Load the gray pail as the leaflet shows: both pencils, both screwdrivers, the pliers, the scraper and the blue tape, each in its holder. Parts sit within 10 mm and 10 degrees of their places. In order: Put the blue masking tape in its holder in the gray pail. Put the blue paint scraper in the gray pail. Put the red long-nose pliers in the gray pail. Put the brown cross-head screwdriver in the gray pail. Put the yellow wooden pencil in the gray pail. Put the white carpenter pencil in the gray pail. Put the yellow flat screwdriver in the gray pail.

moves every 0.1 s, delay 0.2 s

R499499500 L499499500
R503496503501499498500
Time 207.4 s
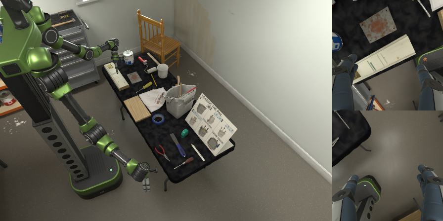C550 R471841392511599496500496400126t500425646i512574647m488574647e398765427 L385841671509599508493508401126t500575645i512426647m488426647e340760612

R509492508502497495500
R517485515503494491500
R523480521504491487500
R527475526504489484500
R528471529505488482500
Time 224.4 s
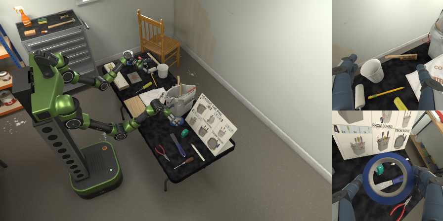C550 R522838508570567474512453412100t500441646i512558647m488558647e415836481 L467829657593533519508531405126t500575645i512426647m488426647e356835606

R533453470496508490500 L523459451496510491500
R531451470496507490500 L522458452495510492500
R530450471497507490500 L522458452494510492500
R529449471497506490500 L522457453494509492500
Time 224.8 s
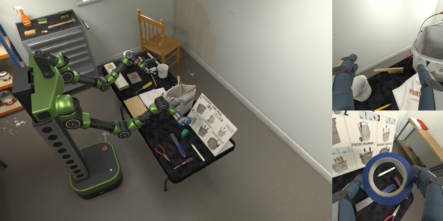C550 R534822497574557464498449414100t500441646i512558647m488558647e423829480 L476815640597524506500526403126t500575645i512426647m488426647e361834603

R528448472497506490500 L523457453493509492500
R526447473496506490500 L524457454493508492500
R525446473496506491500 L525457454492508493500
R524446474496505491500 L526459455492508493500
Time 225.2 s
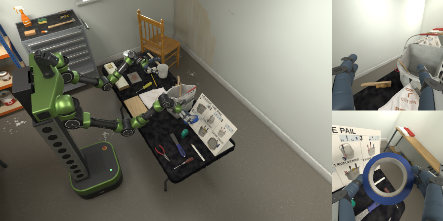C550 R544805487577547457486447417100t500441646i512558647m488558647e431820479 L484800624599515494492518402126t500575645i512426647m488426647e368830600

R524445475497505491500 L526460456491508493500
R524445474497504491500 L525465460492507494500
R524444474497504491500 L522470465493505495500
R523445474496504492500 L517477473495503497500
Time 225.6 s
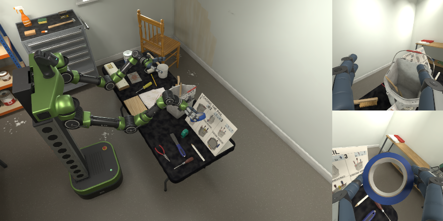C550 R554786478578537450475445420100t500441646i512558647m488558647e438808477 L494786608599506484484510402126t500575645i512426647m488426647e376824597

R524446473496503492500 L512484480496502498500
R525448472497503493500 L506490489497502498500
R526452470498502494500
R524460470498501495500
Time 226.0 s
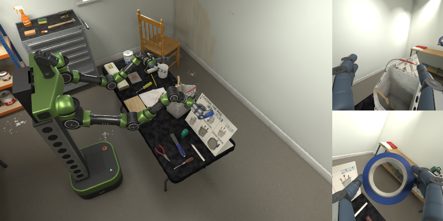C550 R563768469579528445467445424100t500441646i512558647m488558647e444795474 L499780600598502481481505402126t500575645i512426647m488426647e380820595

R522469472499501496500 L498499500500500500500
R517479476
R512486482500500498500
R506492489
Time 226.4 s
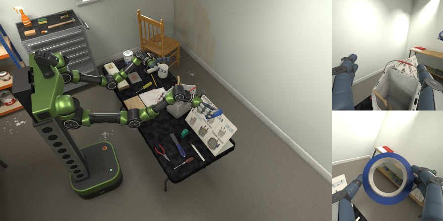C550 R571756459579523443463445425100t500441646i512558647m488558647e448781469 L499780600598502480480504402126t500575645i512426647m488426647e380820595

hold
hold
hold
hold
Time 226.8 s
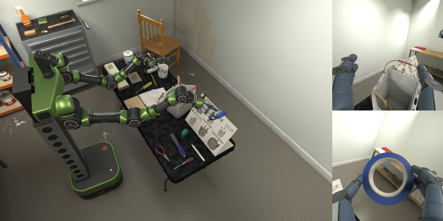C550 R574755456580522444462446425100t500441646i512558647m488558647e449778467 L499780600598502480480504402126t500575645i512426647m488426647e380820595

hold
R497499501 L498499501
R496498502 L497499502
hold
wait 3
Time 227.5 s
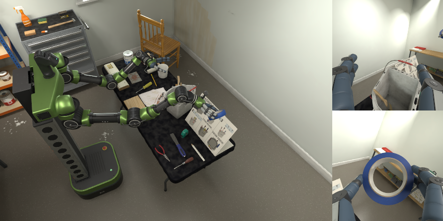C550 R573755457580522444462446425100t500441646i512558647m488558647e449778468 L499780601598502480480504402126t500575645i512426647m488426647e380820595

hold
B500498501
B499494504
B499489508
B498484512
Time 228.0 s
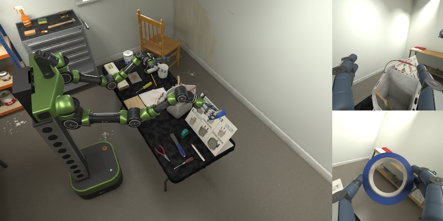C550 R573754457580522444463446425100t500441646i512558647m488558647e449778467 L499780601598502481481504402126t500575645i512426647m488426647e380820594

L499499498 B498480515
B497475518
B497470521
B497466524
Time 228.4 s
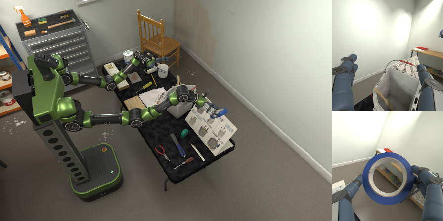C550 R577754460582522447466446423100t500441646i512558647m488558647e453778465 L497780601599502485484504401126t500575645i512426647m488426647e379820590

B497462527
B496458530
B495453534
B495450537
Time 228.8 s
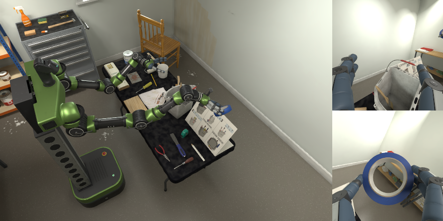C550 R585754466586522454472446421100t500441646i512558647m488558647e460778461 L494780600600502492492504400126t500575645i512426647m488426647e377820580

B496446539
B496443541
B495439543
B495437545
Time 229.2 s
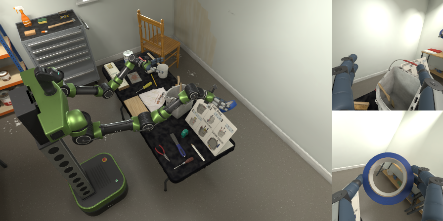C550 R594754475590522464481446418100t500441646i512558647m488558647e471778457 L490780598600502503503504400126t500575645i512426647m488426647e375820565

B495434547
B495432549
B494429551
B494428552
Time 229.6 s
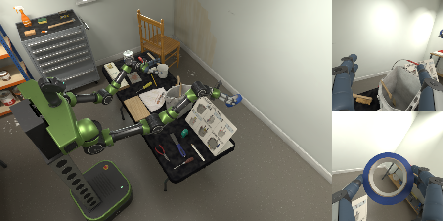C550 R605754487594522476492446417100t500441646i512558647m488558647e485778453 L485780595599502516516504401126t500575645i512426647m488426647e376820548

B495426553
B495425554
B495424555
B494423556
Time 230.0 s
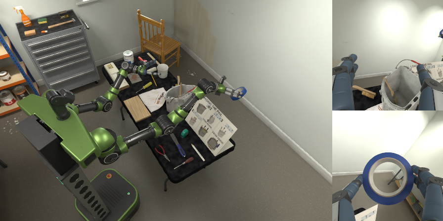C550 R615754503597522491504446416100t500441646i512558647m488558647e502778451 L480780592595502531531504405126t500575645i512426647m488426647e379820528

B495423556
B495422556
B495423555
B494423555
